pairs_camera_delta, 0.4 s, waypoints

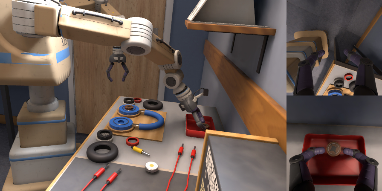R 246 124 909, 56 81 19, -16 33 -93, 44, tips 0 -31 130, 0 30 131. L -147 -93 1287, -6 94 34, 96 -4 29, 51, tips 0 34 146, 0 -34 147. Base. Camera 419, 6 -94 -34

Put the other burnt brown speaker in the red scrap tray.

R: position x=+0 y=-36 z=-12 rotation rx=+0.0 ry=-0.5 rz=-0.1 grip=+1 thumb thumb_x=+0 thumb_y=+0 thumb_z=+0 index index_x=+0 index_y=+1 index_z=+0 | L: position x=+0 y=+0 z=+0 grip=+1 thumb thumb_x=+0 thumb_y=+0 thumb_z=+0 index index_x=+0 index_y=-1 index_z=+0
